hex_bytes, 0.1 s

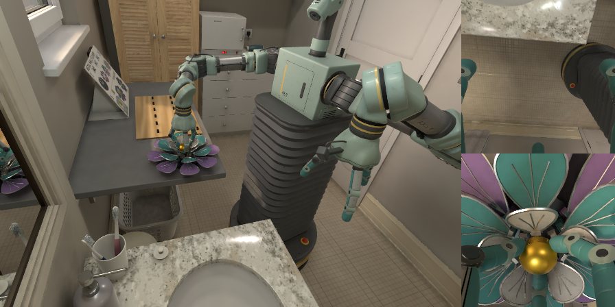R -140 574 840, 0 100 0, 98 0 -21, 35, tips 0 -24 145, 23 10 145, -23 15 146. L 281 369 415, 0 100 0, -79 0 61, 142, tips 0 82 147, 71 -41 147, -71 -41 147. Base. Camera 645, 5 58 81, 100 -9 0

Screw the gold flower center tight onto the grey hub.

8008008008017FE808DBB800800800800800800800800800800800800800800800000800800800800800800800800800800800800
